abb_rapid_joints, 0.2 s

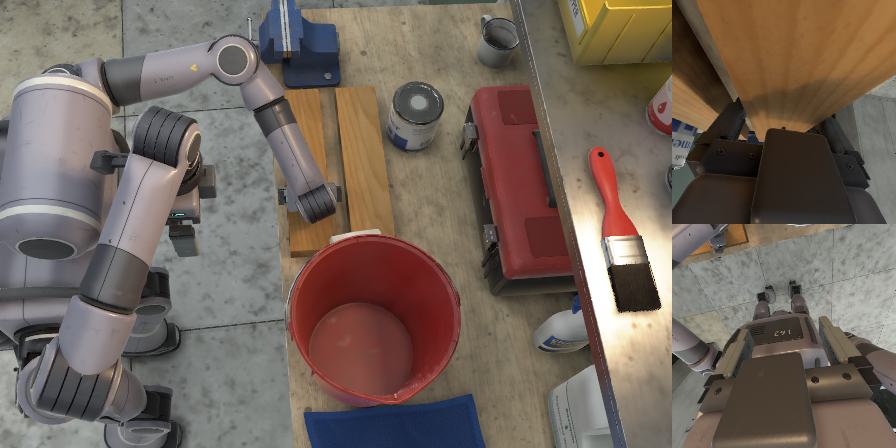R joints 161 15 -105 76 -24 111 -115, 270 -74 483, 0 0 -100, 0 -100 0, 94. L joints 101 9 -126 81 95 -89 -23, 470 175 25, -1 53 -85, -100 0 2, 94. Torso joints 417. Camera 368 -523 1449, 10 40 -91, 99 -10 7
T_ROB_R: MoveAbsJ [160.6,14.8,-105.0,76.3,-24.1,111.0,-114.8], vmax, fine, tool0;
T_ROB_R: g_MoveTo 94.0;
T_ROB_L: MoveAbsJ [101.2,8.9,-125.6,81.1,95.5,-89.0,-23.2], vmax, fine, tool0;
T_ROB_L: g_MoveTo 94.0;
Set_torso [416.6];

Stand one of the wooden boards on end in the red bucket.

T_ROB_L: MoveAbsJ [99.9,8.8,-125.5,80.5,94.5,-88.7,-23.0], vmax, fine, tool0;
